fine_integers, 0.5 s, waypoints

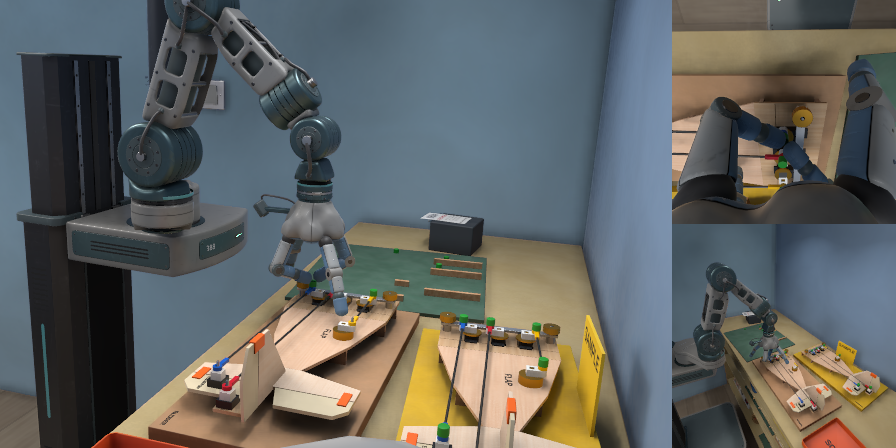R 438 -121 871, 0 0 -100, 66 75 0, 4, tips 0 -11 127, 107 0 151, 0 12 127, -107 0 151. Base. Camera 848 -1126 1254, -34 91 -24, 93 35 4
43830,-12061,87120,11100,29350,44,396,0,-1102,12717,10675,0,15078,0,1194,12714,-10702,0,15108,0,0,0

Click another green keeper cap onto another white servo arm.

43810,-12065,87164,11102,29347,45,1039,0,-1502,12735,10771,0,15044,0,1605,12712,-10724,0,15055,8,0,6
